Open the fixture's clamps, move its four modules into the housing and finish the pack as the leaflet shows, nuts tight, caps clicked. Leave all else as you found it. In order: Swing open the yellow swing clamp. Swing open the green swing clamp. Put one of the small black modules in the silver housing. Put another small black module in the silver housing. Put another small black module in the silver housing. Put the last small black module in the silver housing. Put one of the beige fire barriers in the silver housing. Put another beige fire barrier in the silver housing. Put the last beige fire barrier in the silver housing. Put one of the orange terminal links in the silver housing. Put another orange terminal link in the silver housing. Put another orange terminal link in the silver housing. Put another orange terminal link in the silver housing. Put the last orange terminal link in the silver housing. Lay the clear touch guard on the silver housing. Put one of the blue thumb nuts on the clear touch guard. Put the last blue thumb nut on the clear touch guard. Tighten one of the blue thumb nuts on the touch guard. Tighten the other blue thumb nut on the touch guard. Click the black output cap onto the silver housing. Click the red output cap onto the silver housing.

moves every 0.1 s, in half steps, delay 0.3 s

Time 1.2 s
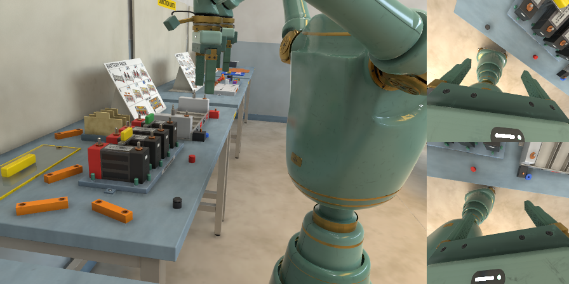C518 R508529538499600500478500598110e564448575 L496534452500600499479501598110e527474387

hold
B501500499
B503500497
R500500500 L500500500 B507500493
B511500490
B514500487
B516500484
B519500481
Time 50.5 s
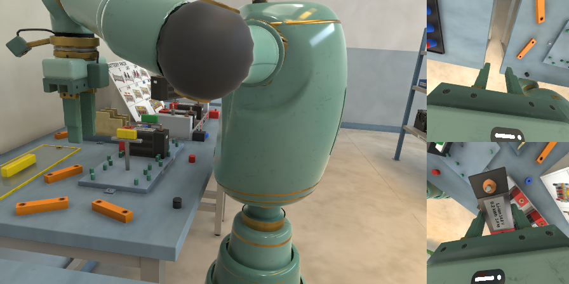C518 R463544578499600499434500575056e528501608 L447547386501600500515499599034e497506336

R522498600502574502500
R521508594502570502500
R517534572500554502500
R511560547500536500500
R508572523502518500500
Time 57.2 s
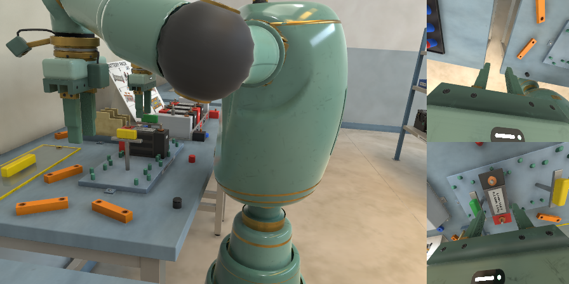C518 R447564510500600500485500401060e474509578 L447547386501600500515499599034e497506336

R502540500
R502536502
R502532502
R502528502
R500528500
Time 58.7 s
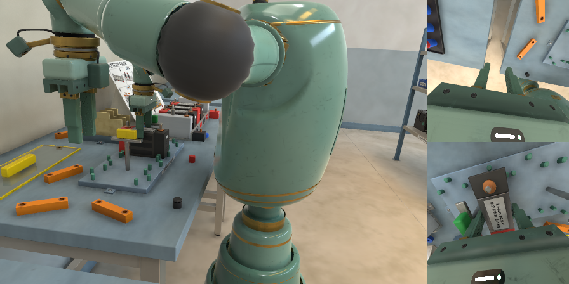C518 R448580510499600500484499401060e475520577 L447547386501600500515499599034e497506336

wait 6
R500498498
hold
hold
hold
R500476498
R498452498502500498500
R498434498
R500420498
R500402498
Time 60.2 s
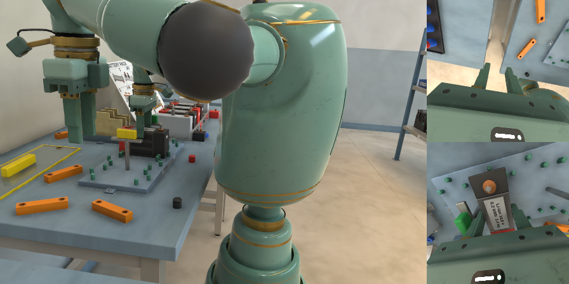C518 R448578510500600500484500401056e474517577 L447547386501600500515500599034e497507336

R498388498
R498380502498504502500
R502378514498510502500
R509400547501530504500
R517432580500552502500
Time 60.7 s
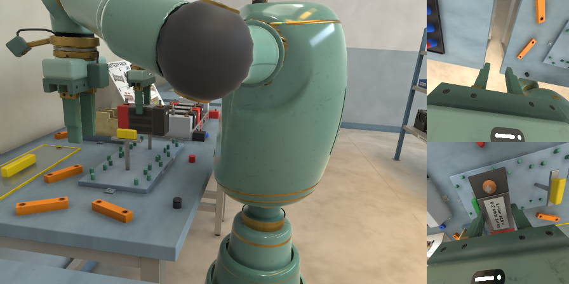C518 R447555510501600501484501401056e475499577 L447547386501600500515499599034e497506336

R522464604500564502500
R524484612500570502500
R526492613500574500500
R526494613500574500500
R524494614500574500500
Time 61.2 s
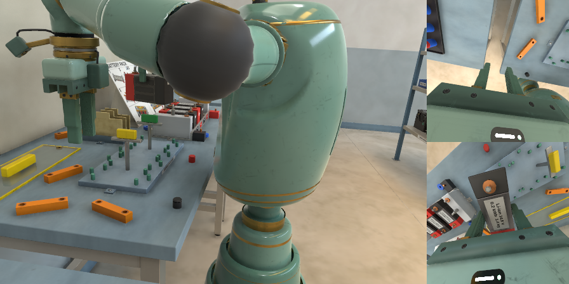C518 R451539529500600501445501417056e493489592 L447547386501600501515499599034e497507336

R524494614500574500500
R524494616500574500500
R526494615502572500500
R526494613502572500500
R524492614500574502500
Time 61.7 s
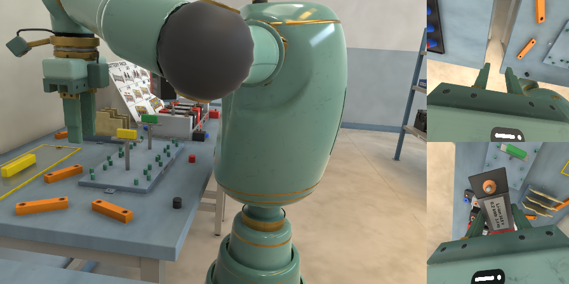C518 R458540561501600499404501473056e517495605 L447547386501600501515499599034e497507336

R524494614500574502500
R524494614502574500500
R524494614502574500500
R524494614502574502500
R524494614502574502500
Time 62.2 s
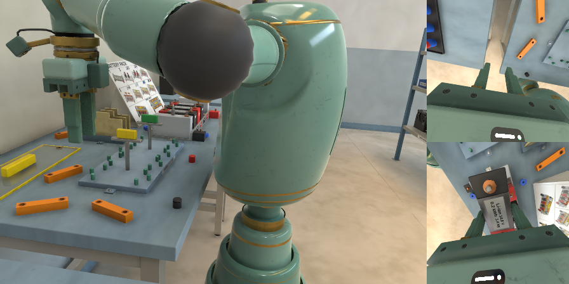C518 R464541593500600499409501542055e534503608 L447547386501600500515499599034e497507336

R524492616502572500500
R526492613502572500500
R526494611502574502500
R523502608502570502500
R521514598502564500500
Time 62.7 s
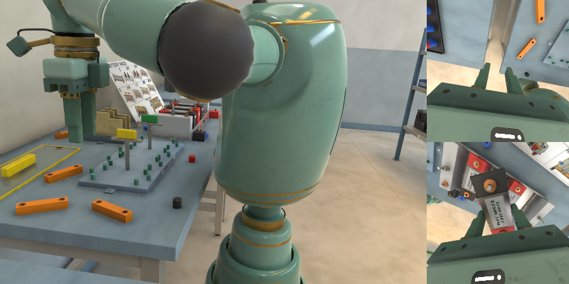C518 R471543628500600499464501593056e539506609 L447547386501600500515500599034e497507336

R517538570502546500500
R512560541500528500500
R507570517500514500500
R505570503
R501560496e496504503
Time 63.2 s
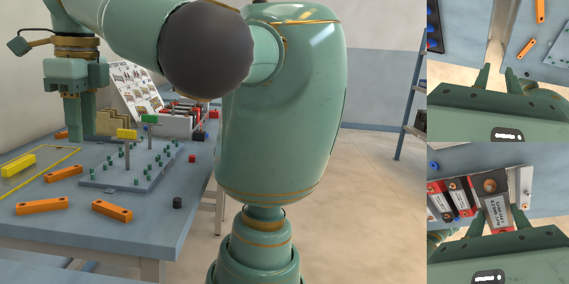C518 R476554651498600500514501599056e535506609 L447547386501600500515500599034e497507336

R503544495e492502501
R502516498e494500501
R502496498e496500503
Re498498502
hold
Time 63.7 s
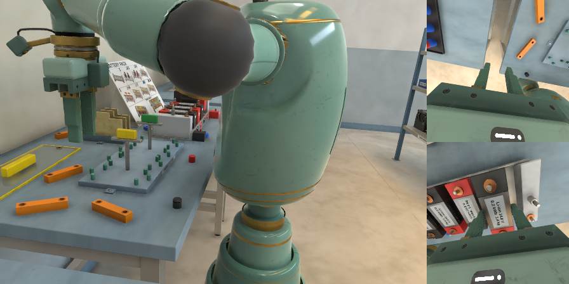C518 R476572652499600500516500599056e535508609 L447547386501600500515500599034e497506336

hold
hold
hold
R501488496
hold
hold
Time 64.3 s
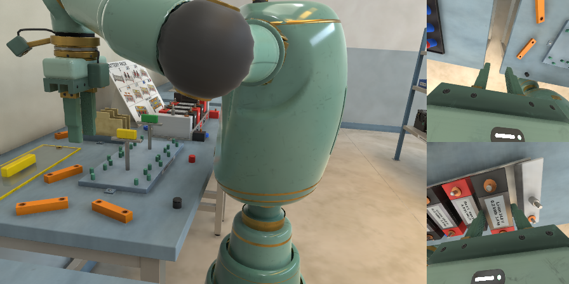C518 R476571652499600500516501599056e535508609 L447547386501600500515500599034e497506336

hold
R500500498500500498500
R500514500
R502520500
R504520499
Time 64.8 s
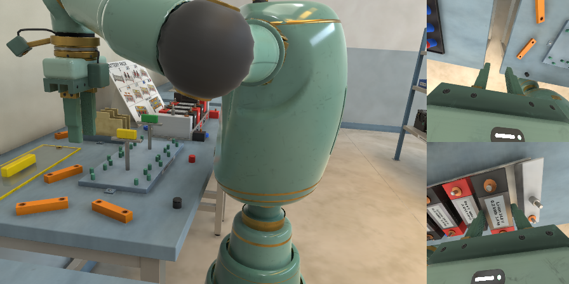C518 R476573651499600499516501599056e534508609 L447547386501600500515500599034e497506336

R502516498
R502510498
R501506496
R502502498
R502498498
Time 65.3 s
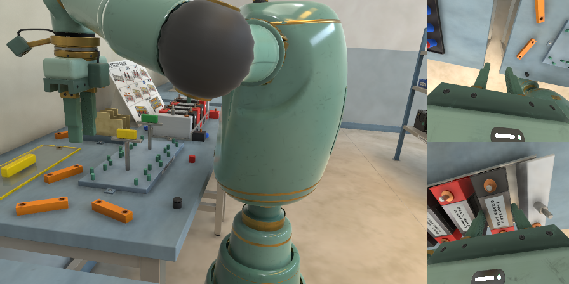C518 R476580652499600499516501599056e533509609 L447547386501600500515500599034e497506336

hold
hold
hold
R500490500500500500500
hold
hold
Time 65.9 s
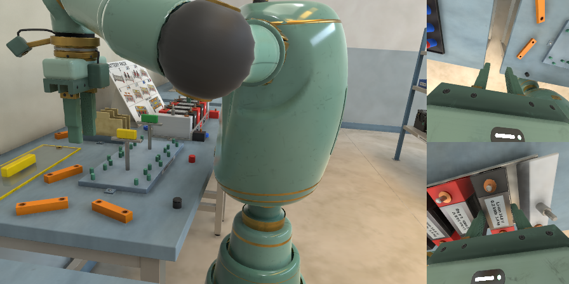C518 R476581652499600500516500599056e533509609 L447547386501600500515499599034e497506336

hold
R502488498
hold
hold
hold
R500490498500500500514
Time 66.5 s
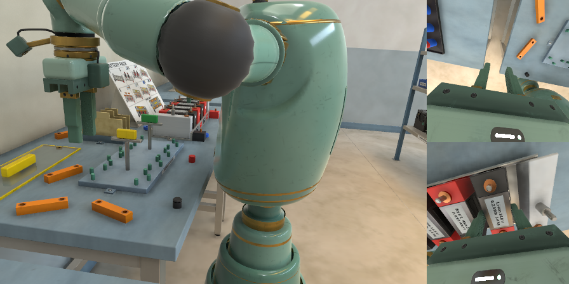C518 R476581652499600500516500599056e533509609 L447547386501600500515500599034e497506336

R500498498500500500507
hold
hold
hold
R502490500
R502470498
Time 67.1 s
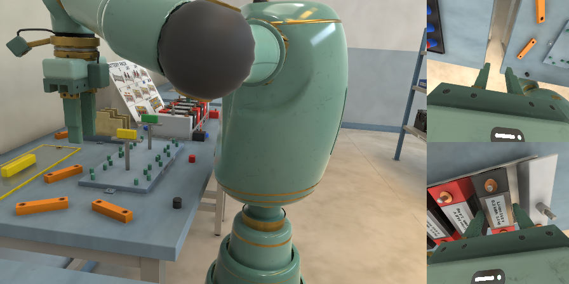C518 R476580651499600500516500599063e532509609 L447547386501600501515499599034e497506336

R497446492
R492424487498500498495
R472432462
R448462429500500498491
R433486411
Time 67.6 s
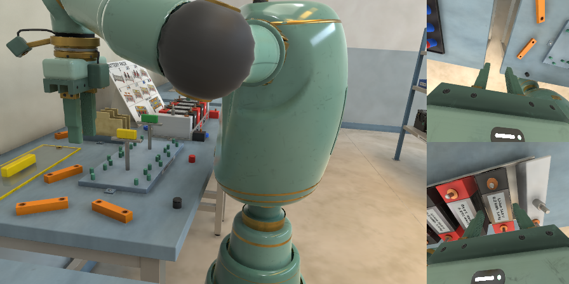C518 R475572650499600500516500599063e534508609 L447547386501600500515499599034e497506336

R430498406500500500496
R430504404
R432506401498500500495e453486495
R432506401e444478493
R432504403498500500496e435482486
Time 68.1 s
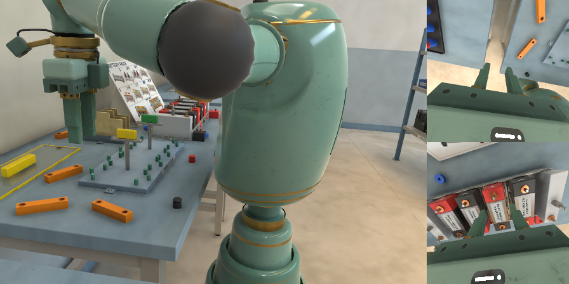C518 R460564630500600500516500599050e528506608 L447547386501600500515500599034e497506336

R430502406
R432504405500498500496
R432504405
R432504405498500500496
R432504405
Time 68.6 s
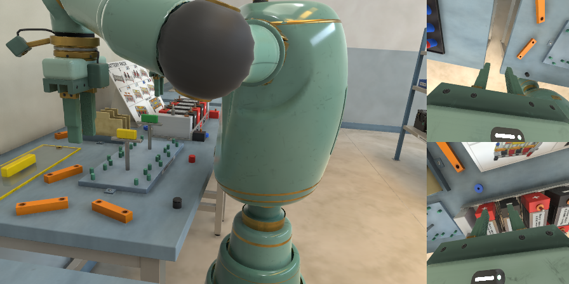C518 R441566603500600500516500599037e511501604 L447547386501600500515500599034e497506336

R432504405500500500495
R432504405
R430502406500500502496e423490437
R433502407
R433502409
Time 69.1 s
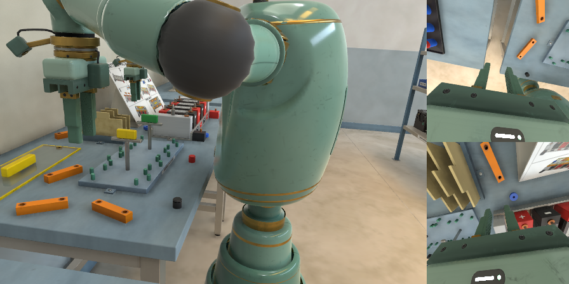C518 R422567576501600500515500599028e489500592 L447547386501600500515500599034e497506336

R443504422
R456502442
R476500465
R492498489
hold
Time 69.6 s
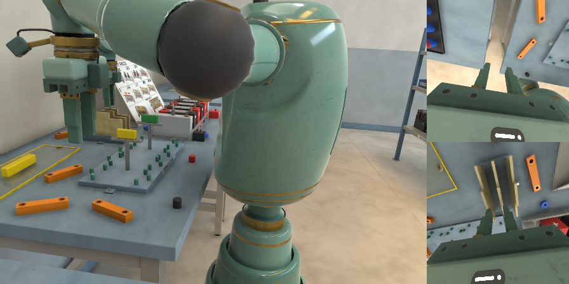C518 R405568552501600500515500599024e471501573 L447547386501600500515500599034e497506336

hold
hold
hold
hold
R501500504
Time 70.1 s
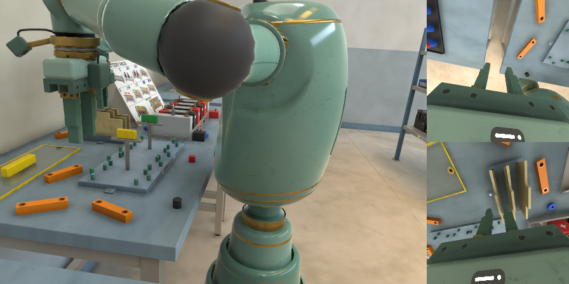C518 R403568550501600500515500599024e470501571 L447547386501600500515499599034e497506336

hold
hold
R500502500
R498518500
R498532500500500502500
R498536500
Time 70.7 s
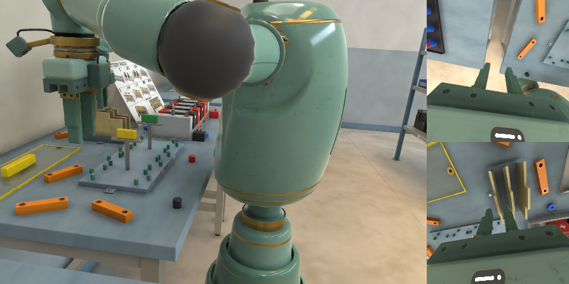C518 R403569550501600500515500599024e470501571 L447547386501600500515499599034e497506336

R500530502
R502520500
R502510500
hold
hold
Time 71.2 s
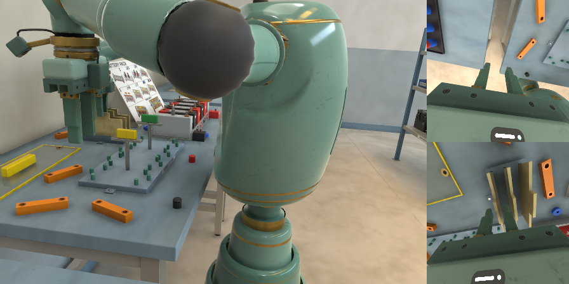C518 R402577550500600500516500599024e470506571 L447547386501600500515499599034e497506336

R500498500500500500476
hold
hold
hold
hold
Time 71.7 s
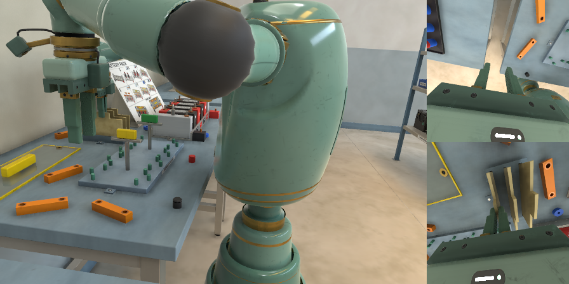C518 R402577550500600500516500599005e470506571 L447547386501600500515499599034e497506336

hold
R500478500
R500456500
R502436500
R502422500
R503406504e511450502
R509398509e515444506
R534412525e536448533
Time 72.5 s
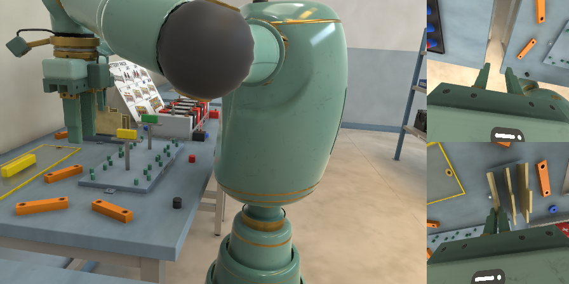C518 R402567550500600500515500599005e471500572 L447547386501600500515499599034e497506336

R560434545498500500500e558456558
R579464563e573478576
R588488567e579494577
R590498569
R592500569
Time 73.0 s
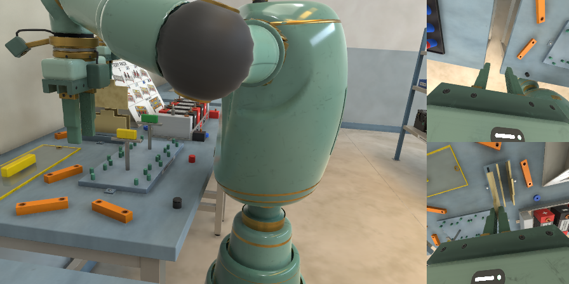C518 R411545558499600499515501599005e483488583 L447547386501600501515499599034e497506336

R592500569
R590500569
R590502569
R592502569
R592500569
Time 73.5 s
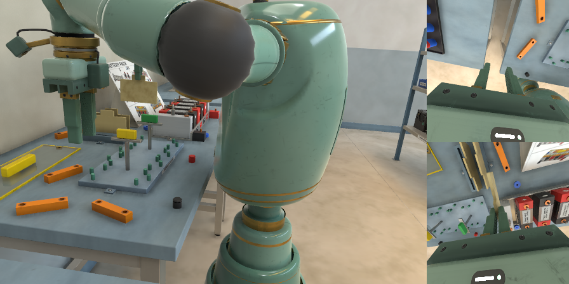C518 R436545577499600499515501599005e508491601 L447547386501600501515499599034e497506336

R590502569
R585508566
R576518557500498498500
R548532535
R521540515
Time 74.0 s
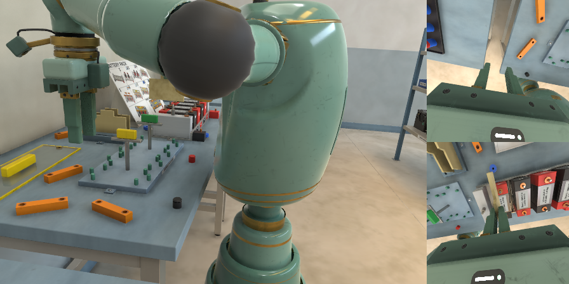C518 R462546597499600499515501599005e534502608 L447547386501600501515499599034e497506336

R505526503
R502508500
hold
hold
R502518500500502500500
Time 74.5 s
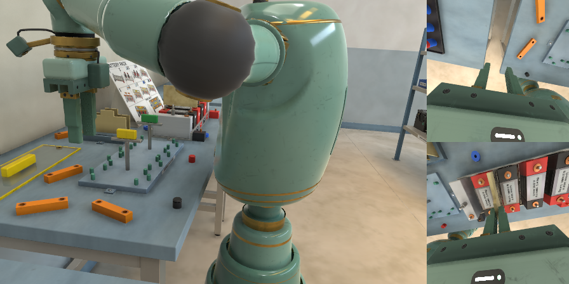C518 R468553602499600499515501599005e540507609 L447547386501600500515499599034e497506336

R502540502
R502550502
R502550500
R502548500
R502544500
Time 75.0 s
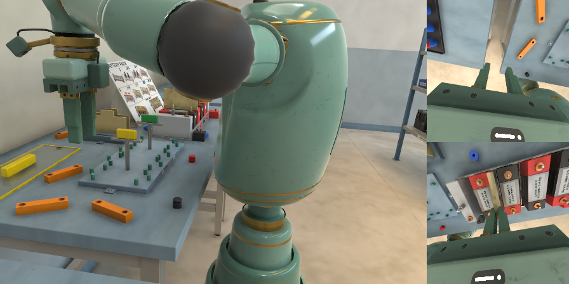C518 R468560602500600499516501599005e541508609 L447547386501600500515499599034e497506336

R502536500
R502528500
R502524500
R500522500
R500518500
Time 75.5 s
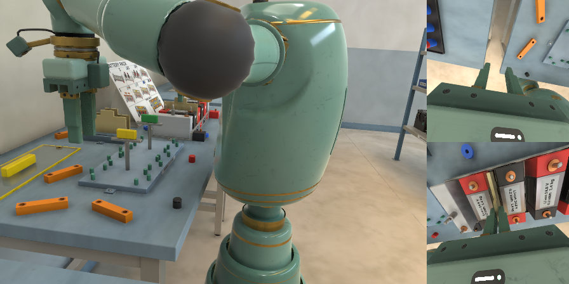C518 R469571602500600499516501599005e541510609 L447547386501600500515499599034e497506336

R500512500
hold
R502500500
hold
hold
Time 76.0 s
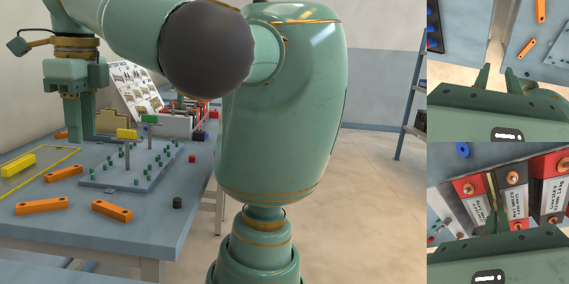C518 R468577603499600499515501599005e540510609 L447547386501600500515499599034e497506336

R502498500502500500500
R502498500502500500515
hold
R500500500
hold
R500496500
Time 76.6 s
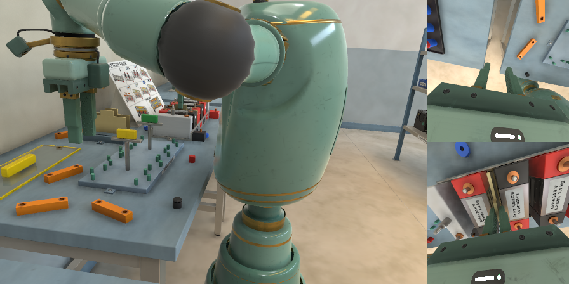C518 R469577602499600500515500599020e540510609 L447547386501600500515499599034e497506336

R500476500
R497456496
R477450483
R453452469
R426472453
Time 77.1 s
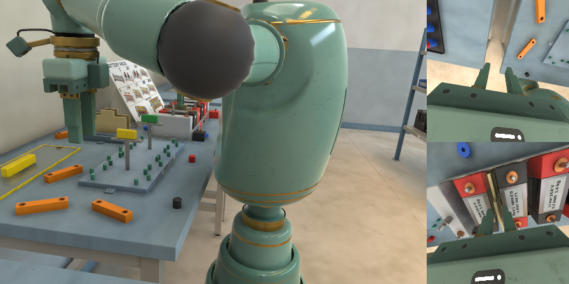C518 R468572602499600500515500599020e541509609 L447547386501600500515499599034e497506336

R407492440e397460490
R403500434e389462479
R403502434e390468469
R403502436
R403502436
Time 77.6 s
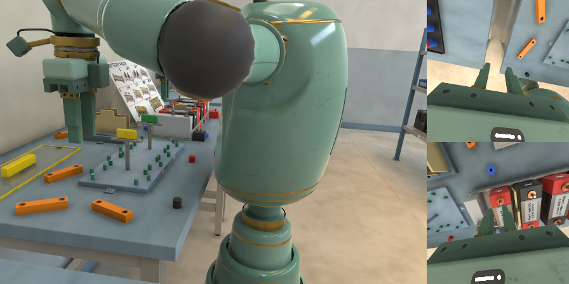C518 R448565589500600500515500599020e518500606 L447547386501600500515500599034e497506336

R401502437
R401502435500500502500
R405504436
R409504439
R425502451
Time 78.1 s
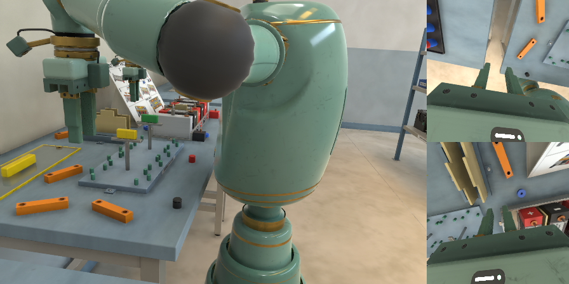C518 R421566571501600500515500599020e489497591 L447547386501600500515500599034e497506336

R446500466
R473500484
R493500497502500502500
hold
hold
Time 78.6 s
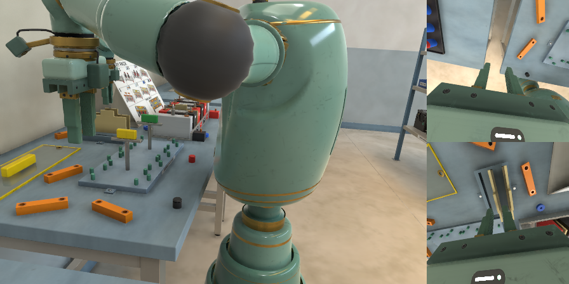C518 R404567559501600500516500599020e473500575 L447547386501600500515500599034e497506336

R500514502
R500528502498500502500
R500532502
R500528502
R500526502
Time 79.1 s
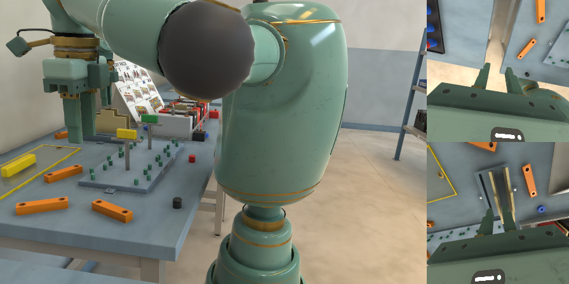C518 R403571559500600500515500599020e473502575 L447547386501600500515499599034e497506336

R500522500
R502516500
R502508500
hold
R500500500
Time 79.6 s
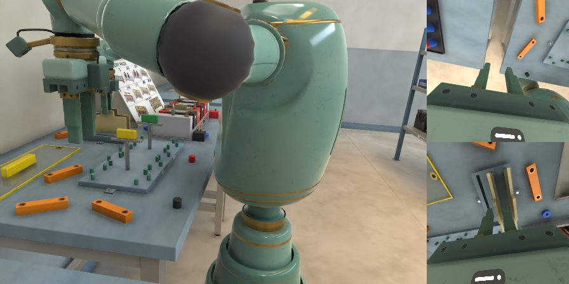C518 R403577559499600500516500599020e473506575 L447547386501600500515499599034e497506336

R500498500500500500480
hold
hold
hold
hold
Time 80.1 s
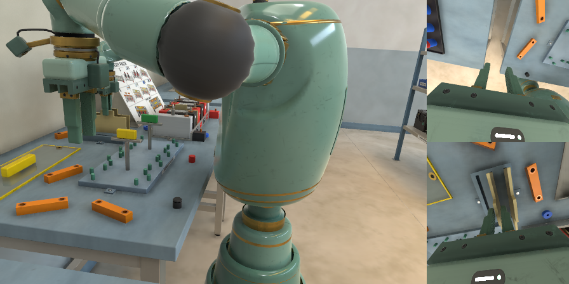C518 R403577559499600500516500599005e473506575 L447547386501600500515499599034e497506336

hold
R502478500
R502452500e500468500
R502430500
R502414500
R505398505
R514394514
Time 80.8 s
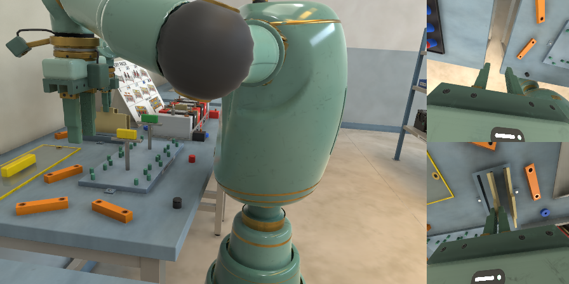C518 R403570559499600500515500599005e473500576 L447547386501600500515499599034e497506336

R542416536
R568446562
R583474576
R588494581
R590500581e589504563
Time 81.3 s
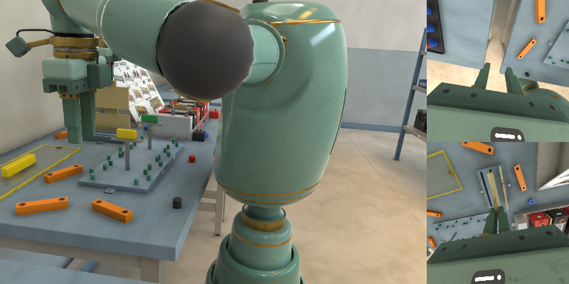C518 R412545567499600500515500599005e483489584 L447547386501600501515499599034e497506336

R590500581
R589500579
R590500581
R590500581500500498500
R592500581
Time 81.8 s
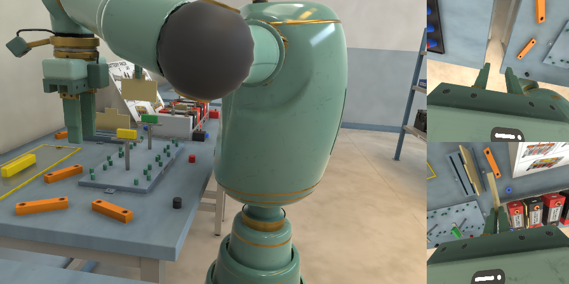C518 R434545587498600500515500599005e508492601 L447547386501600501515499599034e497506336

R590500581
R589502579
R585508576
R576516569
R550530545
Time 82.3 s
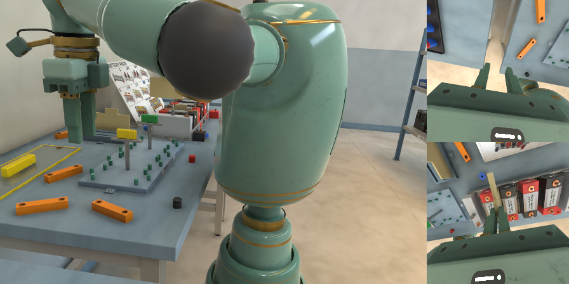C518 R460545612499600500515500599005e533502608 L447547386501600501515499599034e497506336

R523540521
R507528507
R502508502
hold
hold
